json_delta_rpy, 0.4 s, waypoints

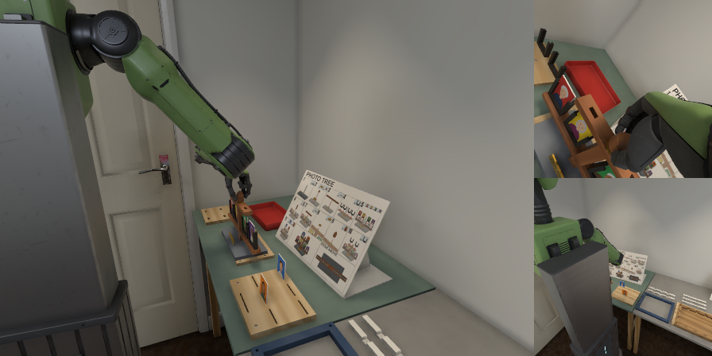R 341 -446 201, -17 -10 -98, 49 -87 0, 24, tips 15 26 124, 24 65 125, 6 66 125, -10 40 66. Base. Camera -659 -306 558, 93 -23 -28, -25 -97 -3

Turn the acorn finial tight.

{"arm": {"position": {"x": -0.5, "y": -0.1, "z": 0.5}, "rotation": {"roll": 2.3, "pitch": -4.0, "yaw": -15.8}, "grip": 0.06, "thumb": {"thumb_x": 2.8, "thumb_y": 24.8, "thumb_z": -7.5}, "index": {"index_x": -2.4, "index_y": -10.5, "index_z": -3.4}, "middle": {"middle_x": -0.5, "middle_y": -13.2, "middle_z": -4.0}, "ring": {"ring_x": 0.0, "ring_y": 0.4, "ring_z": -4.8}}, "base": {"forward": 0.2, "left": 0.0, "turn_left": 0.0}}
